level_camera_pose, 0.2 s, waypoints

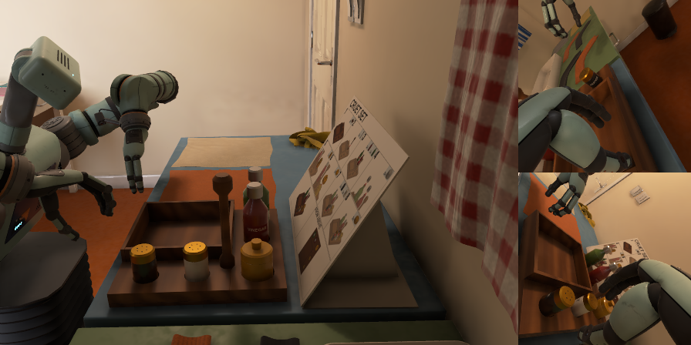R -265 311 598, 34 93 11, 60 -31 74, 46, tips 13 10 104, 18 69 105, 4 68 105. L -273 368 880, 0 100 0, -25 0 97, 45, tips 13 -10 104, 18 -67 105, 4 -68 105. Base. Camera 482, -1 37 93, 100 2 0
R434578400534593511560469574046t500500500i500500500m500500500 L432592470500600500475500597045t500500500i500500500m500500500 B500500500

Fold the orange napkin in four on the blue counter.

R441579420527596506575475562045 L439592485501600501451500587046t500500499i500498500
